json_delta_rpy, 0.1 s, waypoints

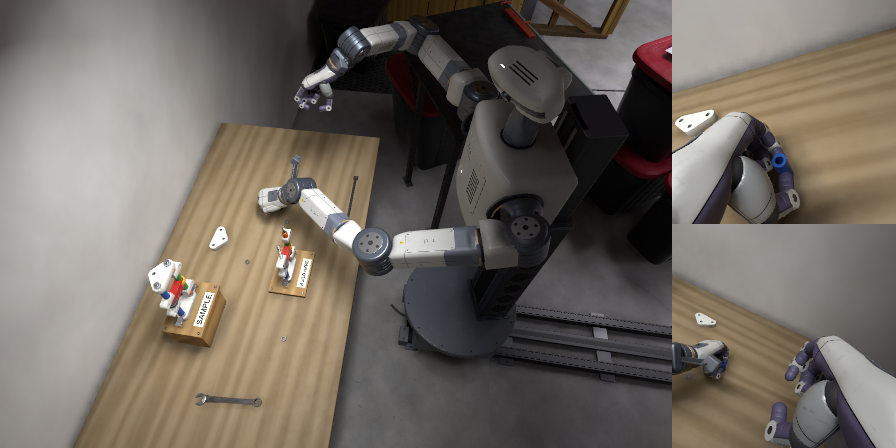R 533 -290 279, 10 30 -95, 98 -20 4, 15, tips 18 25 107, 17 68 108, 7 43 74, -10 40 66, -21 39 59. L 693 -164 10, 3 -37 -93, -100 4 -5, 4, tips 18 -32 106, 18 -59 108, 6 -43 72, -10 -40 64, -21 -39 58. Base. Camera 477 712 1157, 1 -56 -83, -100 4 -4

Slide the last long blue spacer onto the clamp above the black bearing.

{"right": {"position": {"x": -0.1, "y": 1.3, "z": -0.3}, "rotation": {"roll": 0.0, "pitch": -0.2, "yaw": -0.2}, "grip": 0.17, "thumb": {"thumb_x": 0.0, "thumb_y": -0.7, "thumb_z": -0.1}, "index": {"index_x": 0.4, "index_y": 0.4, "index_z": 0.1}, "middle": {"middle_x": 0.0, "middle_y": -0.1, "middle_z": 0.0}, "ring": {"ring_x": 0.0, "ring_y": 0.1, "ring_z": 0.2}, "little": {"little_x": 0.3, "little_y": 0.0, "little_z": 0.0}}, "left": {"position": {"x": 0.0, "y": 0.0, "z": 4.0}, "rotation": {"roll": 0.1, "pitch": -0.2, "yaw": -0.6}, "grip": 0.00, "thumb": {"thumb_x": 1.0, "thumb_y": -8.0, "thumb_z": -3.0}, "index": {"index_x": 2.0, "index_y": 9.0, "index_z": -4.0}, "middle": {"middle_x": 0.0, "middle_y": 0.0, "middle_z": -3.0}, "ring": {"ring_x": 0.0, "ring_y": 0.0, "ring_z": -3.0}, "little": {"little_x": 0.6, "little_y": -1.0, "little_z": -1.9}}, "base": {"forward": 0.0, "left": -0.2, "turn_left": 0.0}}
